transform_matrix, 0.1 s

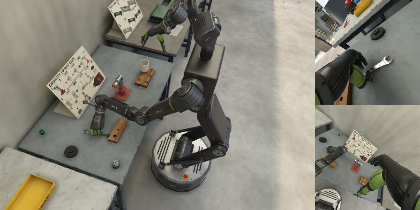R 294 35 1298, 0 0 -100, 100 0 0, 96, tips 15 -12 123, 21 106 124, 4 106 125, -13 107 122, -28 104 102. L 551 333 775, -1 10 -99, 14 -99 -10, 9, tips 18 -30 106, 18 -64 108, 6 -43 74, -10 -40 66, -21 -39 60. Base. Camera 0 1000 2042, 16 -62 -77, -95 -31 6
right matrix: -0.001 1.000 -0.001 0.294 1.000 0.001 -0.001 0.035 -0.001 -0.001 -1.000 1.298; gripper: 0.096; thumb: 0.015 -0.012 0.123; index: 0.021 0.106 0.124; middle: 0.004 0.106 0.125; ring: -0.013 0.107 0.122; little: -0.028 0.104 0.102
left matrix: 0.990 0.139 -0.005 0.551 0.139 -0.985 0.101 0.333 0.009 -0.101 -0.995 0.775; gripper: 0.009; thumb: 0.018 -0.030 0.106; index: 0.018 -0.064 0.108; middle: 0.006 -0.043 0.074; ring: -0.010 -0.040 0.066; little: -0.021 -0.039 0.060
base: 0.000 0.000 0.000

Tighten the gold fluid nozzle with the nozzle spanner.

right matrix: -0.001 1.000 0.000 0.294 1.000 0.001 0.000 0.035 0.000 0.000 -1.000 1.298
left matrix: 0.990 0.139 -0.006 0.551 0.139 -0.985 0.100 0.333 0.009 -0.100 -0.995 0.769; ring: -0.010 -0.040 0.067; little: -0.021 -0.040 0.060
